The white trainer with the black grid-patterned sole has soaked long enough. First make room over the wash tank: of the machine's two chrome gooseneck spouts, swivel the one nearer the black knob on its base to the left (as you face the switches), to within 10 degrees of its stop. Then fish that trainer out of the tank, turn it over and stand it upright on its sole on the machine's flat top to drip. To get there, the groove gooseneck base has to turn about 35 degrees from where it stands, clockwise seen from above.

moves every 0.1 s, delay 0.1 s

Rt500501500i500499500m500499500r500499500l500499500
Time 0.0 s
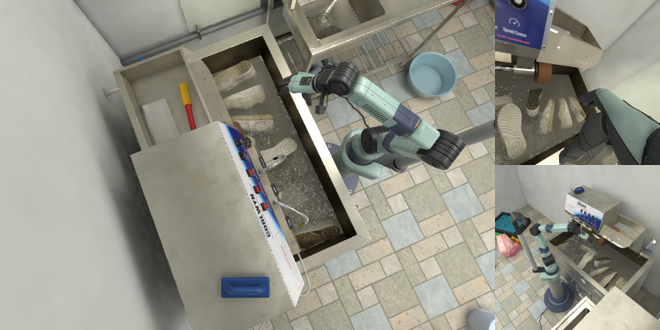C580 R543757362500600500407500538096t515488623i521606624m504606625r487607622l472604602e650725305

R500498494498502502500t500512501i500488501m500488500r500488500l500491505
R500494483495505504500t500512501i500486501l500492504
R500488468491510507500t500514501i500487500m500488500r500489500
R499482454488515510500t500513500i500488500m500488500r500488500l501489503
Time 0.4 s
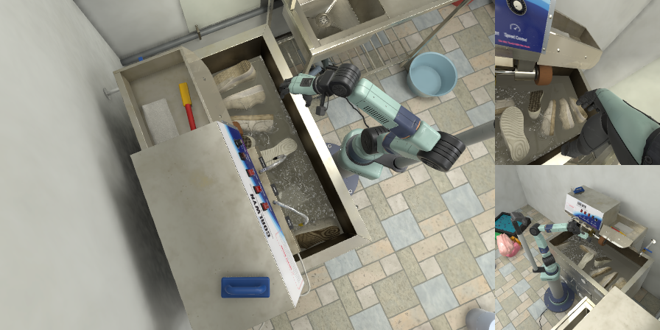C580 R543756359497600497409499541080t515499624i521593625m504595625r487596622l472596607e650726304

R499479444485519513500t500513500i500488500m500488500r500488500l500487502e510522456
R500477438483520515500t500512500i500489500m500488500r500489500l500488501e510527451
R500477436481521515500t500504500i500495500m500495500r500495500e509531451
R500477435481521515500t500503500i500497500m500495500r500495500l500499499e509533453
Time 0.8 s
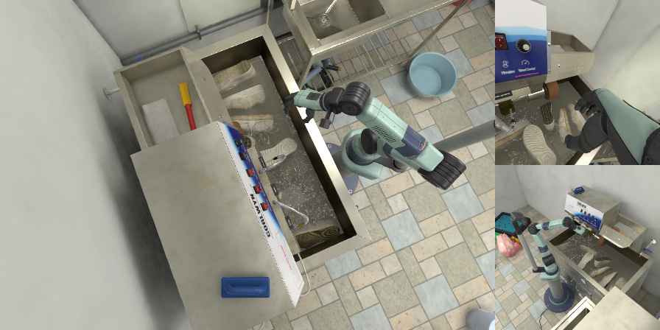C580 R543749339480596482420495560050t515514625i521578625m504581625r488582622l473580610e654733291

R499478437482521515500t500499500i500499500m500499500e507534456
R500479440483520514500t500508499i500495499m500497499r500497500e505535460
R500482449485516512500t500500499i500499500m500499500e503530467
R500486460489512509500t500509499i500496500m500497500
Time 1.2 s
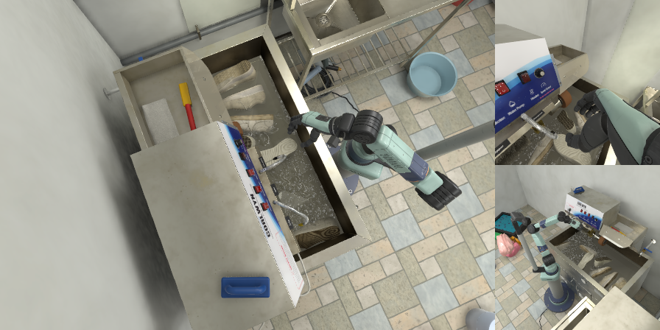C580 R542741318458586470438497579043t515518624i521575625m504578625r488578622l473580609e656744275

R500491475493508506500t500498500i500502500m500499500
Rt500498501i500502500
hold
hold
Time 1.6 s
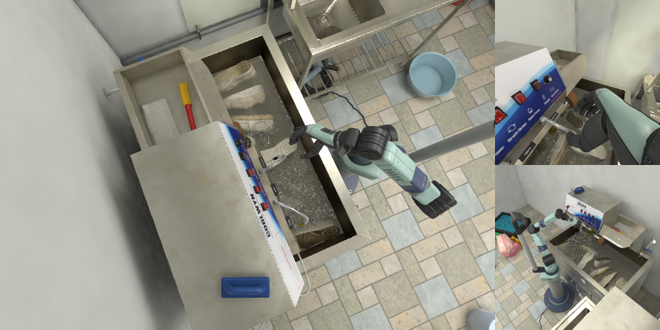C580 R542738309449580468446500584044t515518624i521576625m504576625r488577622l473580609e657751268

R499502500t500502500i500499500m500499500r500499500l500499500
R496509498t500506500i500495500m500496500r500495500l500495500
R492518496r500495500
R487527494t500505500i500496500m500496500r500495500l500495500
R485532493500501500500t500501499i500500501m500500501r500496500l500496500
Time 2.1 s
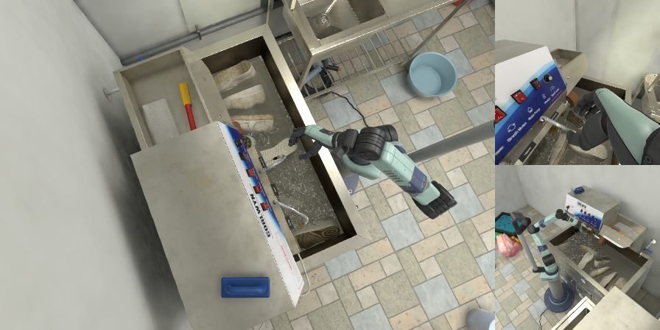C580 R540740308449580468446500584037t515521625i521573625m504573625r488574622l473576609e657752268

R484535492t500506499i500498500m500499500e496513488
R484535492t500502500i500499500r500496500l500496500
R486531493500501500500t500505499i500497499m500498499
R489524495t500501500i500496500m500495500
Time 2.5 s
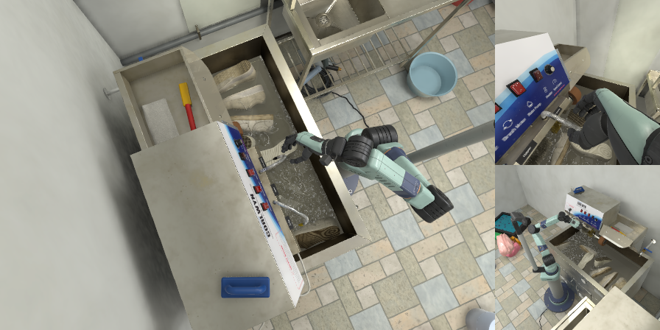C580 R535751306449580468446500584030t515526624i521571625m504572625r488569622l473571609e656756264

R494514497i500496500l500499500
Rt500498500i500501500m500501500
Rt500504500i500499500m500501500
Rt500503500i500496500m500495500r500495500l500495500
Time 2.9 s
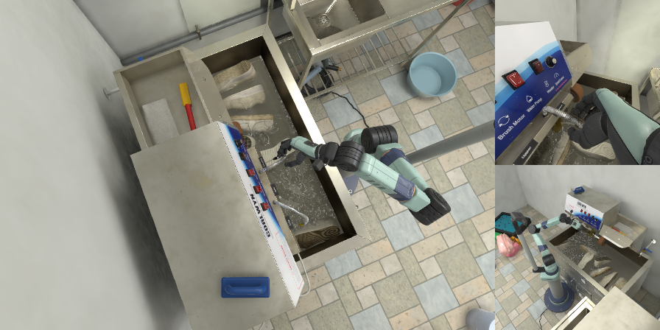C580 R532758304449580468447500585026t515527624i521567625m504568625r488567622l473569609e655758263

R500500500m500496500
Rt500503501i500495500m500495500r500494500l500495500
Ri500495500m500495500r500494500l500495500
Rt500503500i500495500r500495500l500495500
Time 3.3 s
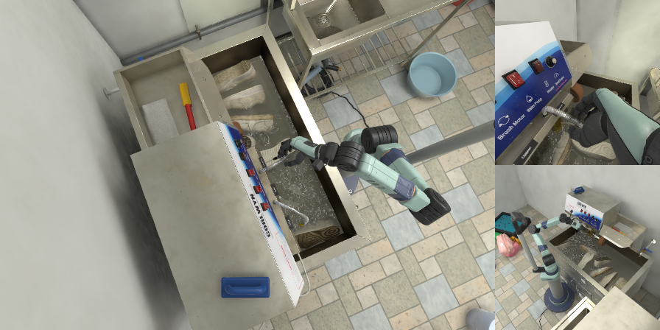C580 R532758304449580468447500585019t515530624i521563625m504565625r488562622l472564609e655758263

Rt500505500i500495500m500495500l500496500
Rt500505500i500500499m500501500
Rt500501500i500498500m500499500r500497500l500497500
Rt500503498i500496499m500498499
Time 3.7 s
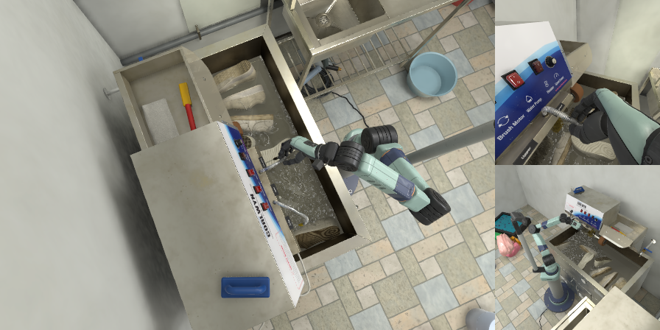C580 R532758305449580468447500585010t515535625i521559626m504561626r488557622l472559609e655758263

Rt500507497i500494499m500497499
Rt501509497i500493498m500497499
Rt501507498
R500500499500501500500t501503499i499495498m500497499r500499500l500499500
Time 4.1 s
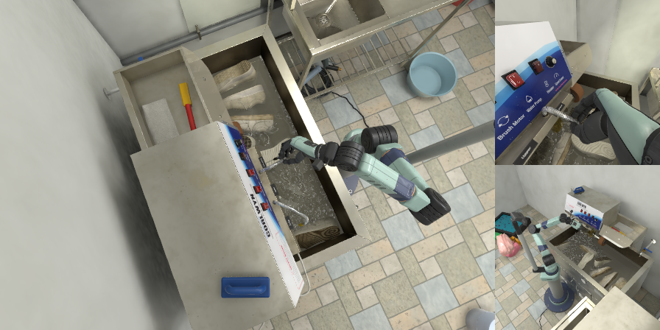C580 R532758304449580468447500585006t515538623i521558626m504560625r488555622l472557609e655758263

R501500496500504500500
R502500493500508500500m500498499l500499500
R504501489500513500500i500496499
R505501486500516500500
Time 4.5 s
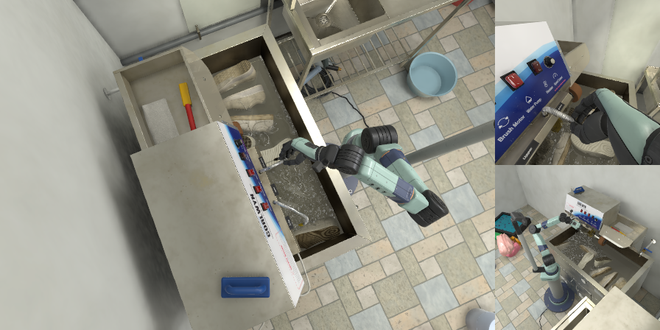C580 R533758303447580471452500588006t515538623i521558625m504559625r488554622l472556609e654760261

R505501484500519500500
R504501483500519500500
R503501483500520500500e479531483
R502501483500520500500e477528485
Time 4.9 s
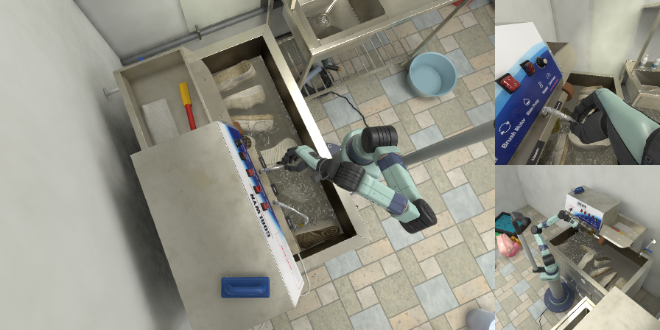C580 R534758299442580483472500596006t515538623i521558626m504559625r488554622l472556609e651769254

R501501483500520500500e476525488
R500501483500518500500m500499500e478519492
R500500486500515500500e481514495
R499501489500511500500t500502500i500497499
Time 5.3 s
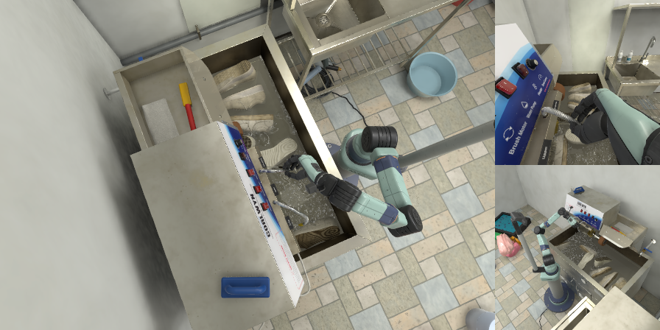C580 R535758294440580497494500600006t515538623i521558626m504559625r488554622l472556609e643778250

R500501494500507500500t500501500i500499500m500499500
Rt500499500i500501500m500501500r500501500l500501500
Rt500497500i500503500m500503500r500504500l500504500
Rt500494500i500505500m500505500r500506500l500506500
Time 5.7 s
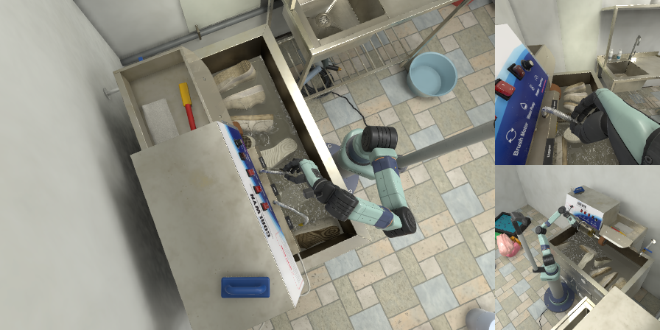C580 R535758292439580502502499600008t515537623i521559626m504560625r488554622l472556609e639781249

R499500500t500492501i500508500m500507500r500511500l500508500
Ri500506500m500504500l500508500
Rt500496501i500503500r500507500l500507500
Rt500498500r500503500
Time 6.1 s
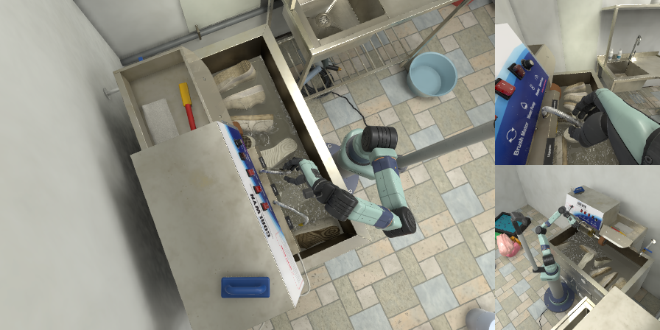C580 R535758292440580502502500600022t515529624i521567626m504566625r488565622l472566609e639781249

hold
Rt500499500
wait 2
R510495502t500488500i500511499m500512500r500511500l501512500
R521489505t500476500i500523499m500524500r500519500l500520500
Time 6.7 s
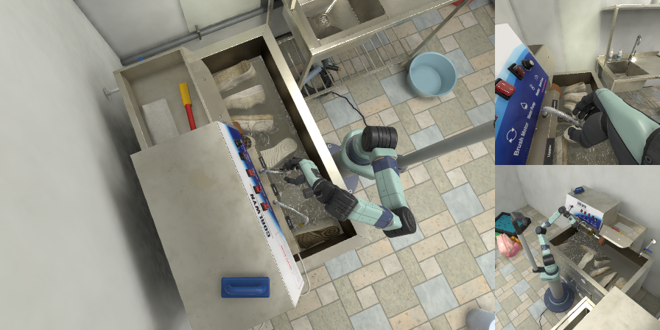C580 R535758292439580502502500600025t515527624i521567626m504567625r488568622l472569609e639781249

R536481508t500467500i500532500m500531500r500530500l498528496
R545479513t500476500i500521501m500523500r500521500l500521494
R547488523500499499500t500487499m500513500r500515499
R540503534t500496499i500503499r500507499e528502501
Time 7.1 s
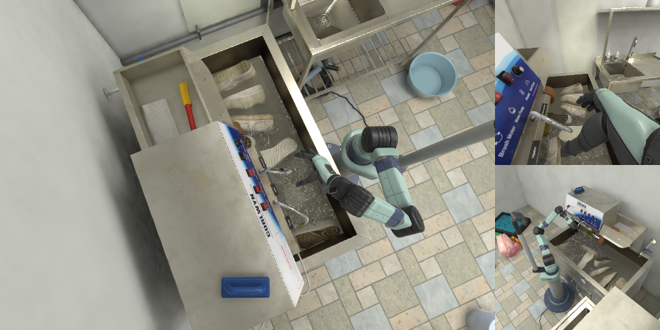C580 R547752295439579501502500600091t515494625i521600626m504599626r487598622l472598605e646779250

R521523541500499498500e518508498
R503538543501499499500e508512496
R491549543501498498500e501512496
R486552543
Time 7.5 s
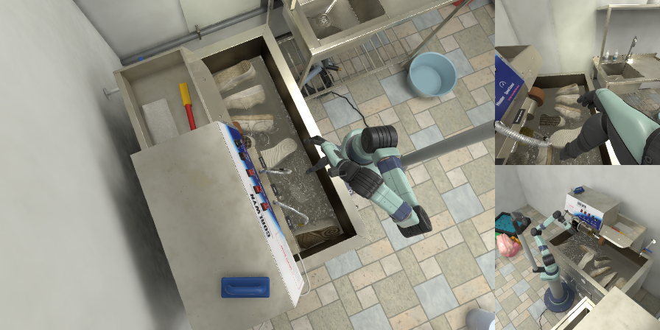C580 R553760309441580500500500600095t515492624i521602625m504602626r487603622l473600605e653780250

R485553542
R484552542501499499500
R484553541501498499500
R483553541e485498500
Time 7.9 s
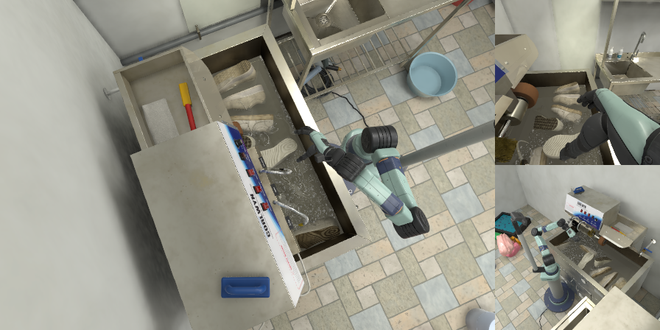C580 R548777323442581500498499600096t515491624i521602625m504602626r487603622l473600605e652783249

R482555538500499499500e481497500
R480555536501499499500e476496501
R478557533501499499500e474493502
R477558530501498499500e471491504
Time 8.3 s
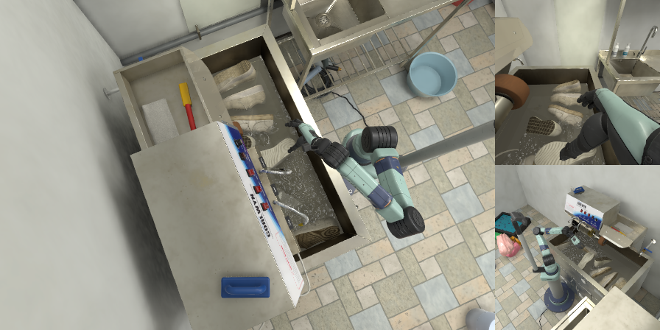C580 R542796336443582499496498600096t515491624i521602625m504602626r487603622l473600605e646781249

R475559527e468490505
R474559525500499499500e464490507
R472559521500499499500e460491508
R471560519500499499500e457493510
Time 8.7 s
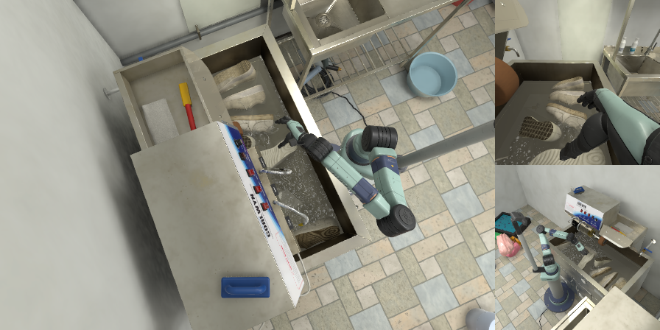C580 R534816345444583499494498600096t515491624i521602625m504602626r487603622l473600605e636778250

R470561515500498499500e455496511
R469561513e453499512
R468561512e451501514
R468560512501499499500
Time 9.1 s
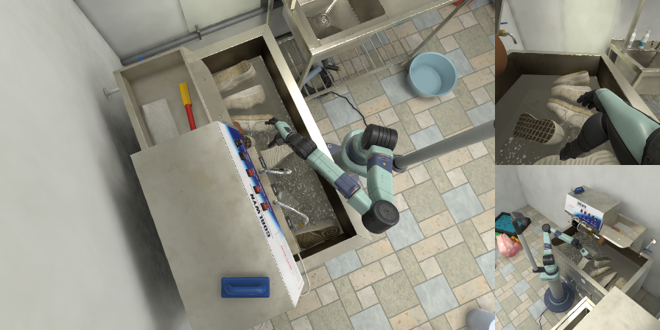C580 R524837350445584498492498600096t515491624i521602625m504602626r487603622l473600605e621776254

R469558511
R472553509
R478542507500499500500
R484531505
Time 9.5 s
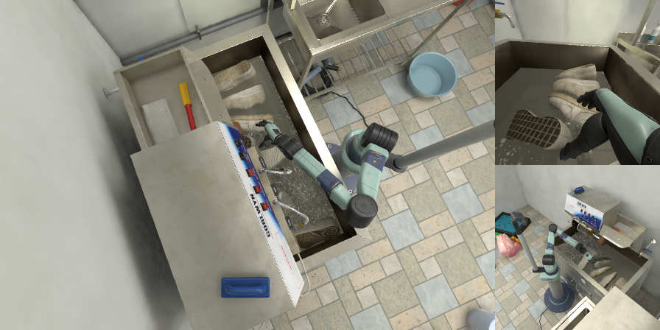C580 R514856354446584498491497600096t515491624i521602625m504602626r487603622l473600605e605779259

R491517503
R496508501
hold
hold
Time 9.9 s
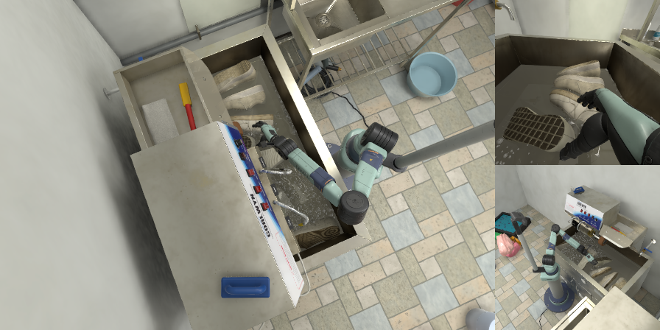C580 R511862355446584498491497600096t515491624i521602625m504602626r487603622l473600605e598779262

hold
R492507498500499499500
R484514497
R475524495500498499500
R471529494e479521506
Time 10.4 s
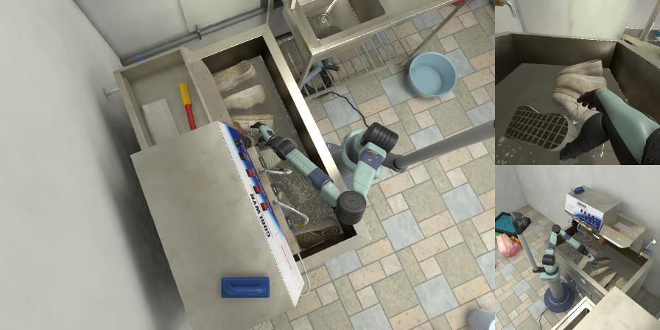C580 R507865354447585497490497599096t515491624i521602625m504602626r487603622l473600605e596781262

R472531494500499499500e478518508
R476531494500499499500e480514510
R483529495e484514507
R488528496
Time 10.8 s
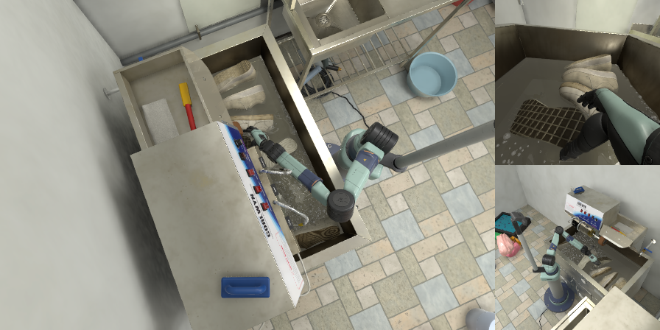C580 R498875352448585497488497599096t515491624i521602625m504602626r487603622l473600605e589788265

R492525497
R494522498
R496514499
hold
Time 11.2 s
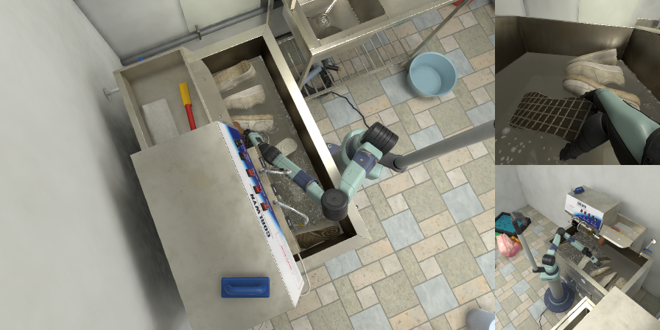C580 R495884351448585496488497599096t515491624i521602625m504602626r487603622l473600605e585794266

hold
Rt500502500i500494500m500496499r500495500l500495502
hold
Ri500495500m500495500r500495500l500495502
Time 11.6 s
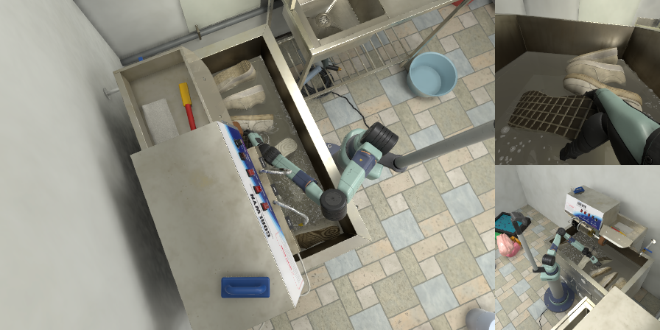C580 R495885351448585496488497599092t515492624i521598625m504600625r487600622l473595607e585795266

Ri500495500m500494500r500495500l499494502
Ri500494500m500494500r500495500l499494501
Ri500495500m500495500r500495500l499501500
Ri500494500m500495500r500495500
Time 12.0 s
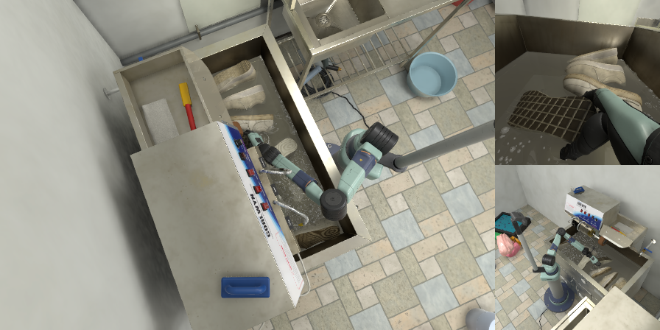C580 R495885351448585497488497599085t515492624i521592625m504593625r488594621l473586610e585795266

Ri499500500m500495500r500495500
Rt500511502i500496500m500498500r500494500
Rt501528502i499488500m500495500
Rt501543499i500479499m500491499r500495500l500499500
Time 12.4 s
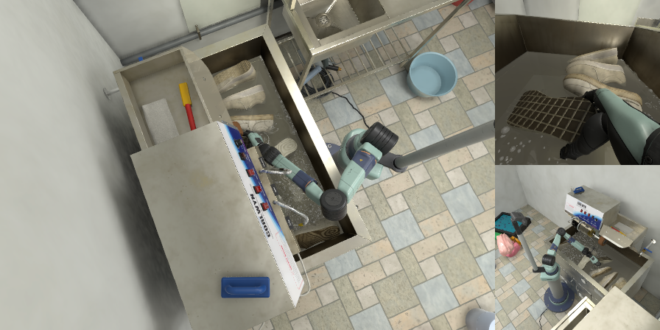C580 R495885351448585496488497599079t515496624i521590625m504591625r487589621l472590609e585795266

Rt501542497i499476498m500487498r500493500l500498501
Rt501539495i499472497m501483498r501492500
Rt500536495l500498501
Rr501492500l500499500
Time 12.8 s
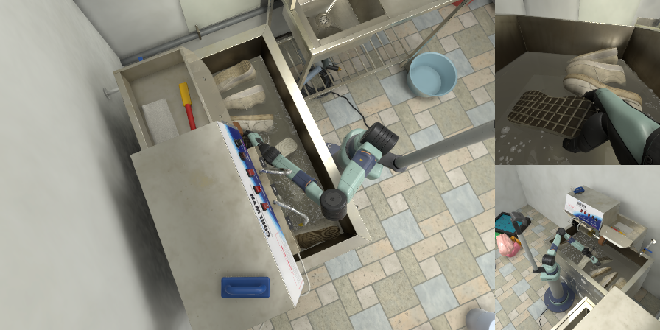C580 R495885351448585496488497599066t516507625i521587625m504589625r487588622l472588609e585795266

Rr500492499
hold
hold
Rt499534495i500476497m500487498r501492499l499504499e498495503
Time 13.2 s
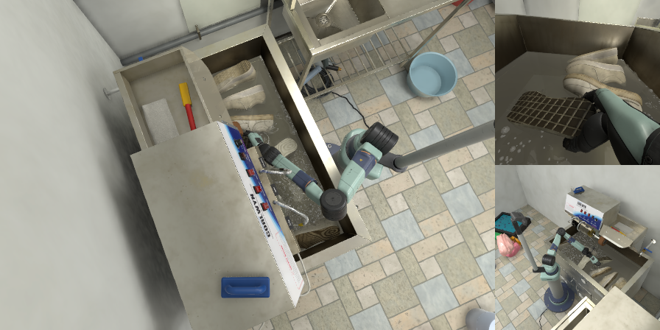C580 R495885351448585496488497599064t516508625i521586625m504587625r487586622l473584611e585795266

Re496486508
Re493479512
Re493479513
Re494482511
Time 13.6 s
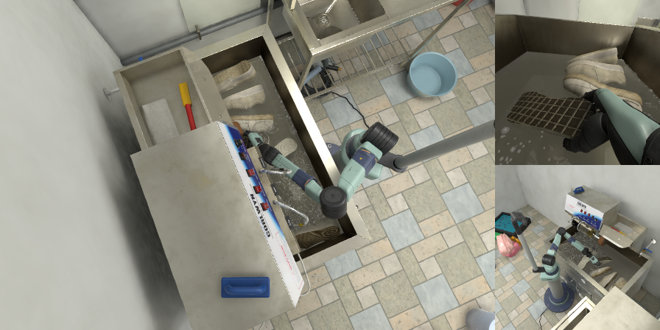C580 R495885351448585496488497599063t516508625i521585625m504587625r488586622l473587610e584792268

Re496487509
Re496489508
Re497491507
hold
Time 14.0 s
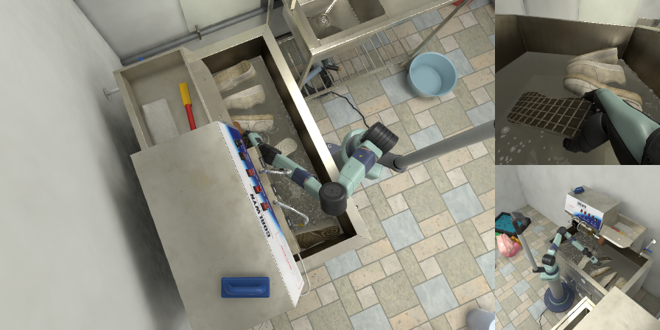C580 R495885351448585496488497599063t516508625i521585625m504587625r488586622l473587610e582786271

Re498493505
hold
Rt498534495e497493506
hold
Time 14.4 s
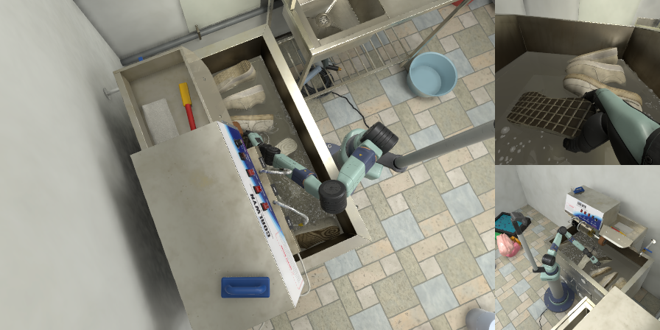C580 R495885351448585496488497599063t516508625i521585625m504587625r488586622l473587610e581784273

R503491501500500501500
R507480502500500502500
R513461505500500504500
R518447507499500505500
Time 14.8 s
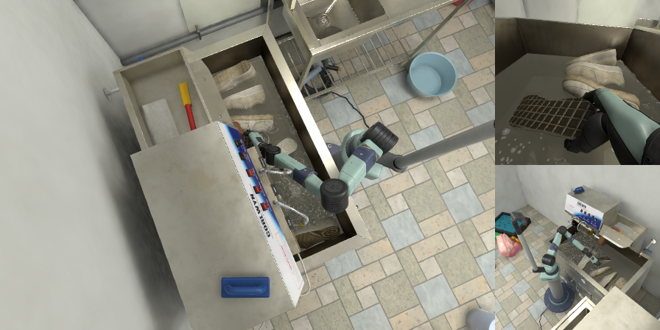C580 R497881352447585496488497599063t513508625i521585626m504587625r488586621l473587610e582781274

R523435509499500506500
R525430510500499506500
R528429509501499506500t503534495i500478497r500491500
R532430509503498506500
